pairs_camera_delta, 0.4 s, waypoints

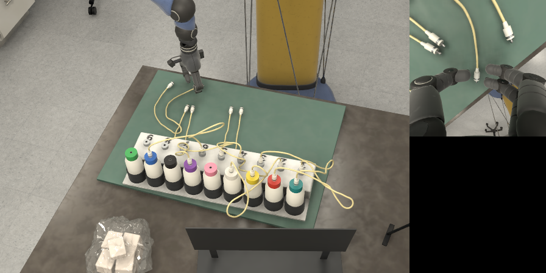R -39 -196 2137, 9 64 77, -33 -71 63, 26, tips 0 -25 158, 15 24 161, -15 24 160. Base. Camera 1548, -8 -64 -77

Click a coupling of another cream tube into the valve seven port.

position x=+1 y=+15 z=+17 rotation rx=-0.3 ry=+0.0 rz=+0.1 grip=-6 thumb thumb_x=+0 thumb_y=+5 thumb_z=+0 index index_x=+0 index_y=-5 index_z=-1 middle middle_x=+0 middle_y=-4 middle_z=+0 | base forward=+0 left=+0 turn_left=+0.0
